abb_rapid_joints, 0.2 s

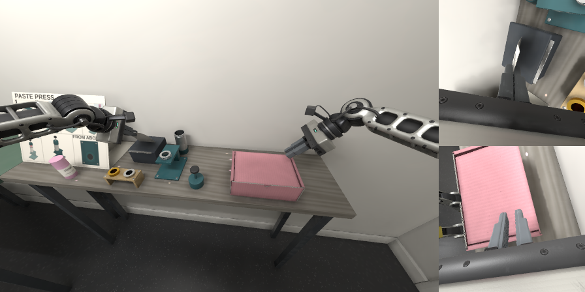R joints 82 49 -87 75 -59 69 -70, 535 -199 130, 4 61 -79, 100 -5 2, 12. L joints 98 74 -104 103 -114 47 -52, 552 380 163, 67 -2 -74, -74 2 -67, 0. Torso joints 439. Base. Head 6 39. Camera 125 9 473, 77 8 -63, 10 -100 0
T_ROB_R: MoveAbsJ [82.3,49.2,-87.0,75.0,-59.2,68.8,-69.9], vmax, fine, tool0;
T_ROB_R: g_MoveTo 12.4;
T_ROB_L: MoveAbsJ [98.0,73.8,-104.1,102.5,-113.6,47.1,-52.2], vmax, fine, tool0;
T_ROB_L: g_MoveTo 0.1;
Set_torso [438.8];
Set_base [0.0,0.0,0.0];
Set_head [5.7,39.0];

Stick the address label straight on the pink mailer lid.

T_ROB_L: MoveAbsJ [101.4,73.9,-101.2,103.9,-110.4,52.9,-53.7], vmax, fine, tool0;
T_ROB_L: g_MoveTo 0.0;
Set_base [0.1,0.0,0.0];
